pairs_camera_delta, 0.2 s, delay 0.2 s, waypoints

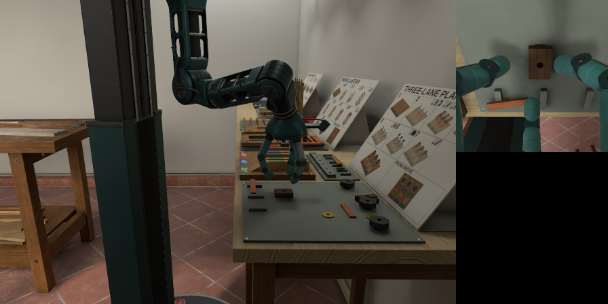R 142 53 788, 2 96 27, -54 24 -81, 51, tips 0 -34 153, 29 17 153, -30 17 153. Base. Camera 321, -1 -96 -26

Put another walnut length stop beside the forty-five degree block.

position x=-7 y=+5 z=-7 rotation rx=-0.5 ry=+0.4 rz=+0.3 thumb thumb_x=+0 thumb_y=+0 thumb_z=+0 index index_x=+0 index_y=+0 index_z=+0 middle middle_x=+0 middle_y=+0 middle_z=+0 | base forward=+0 left=+0 turn_left=+0.0
